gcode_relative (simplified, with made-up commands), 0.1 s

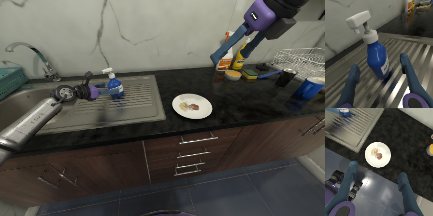R 439 -266 296, 48 12 -87, 24 -97 0, 100. L 714 173 66, 69 -64 -34, -68 -74 0, 100. Camera 123 -14 402, 75 -13 -65, -17 -99 0

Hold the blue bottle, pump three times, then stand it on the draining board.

T2 G91 G1 X-12.9 Y11.0 Z10.0
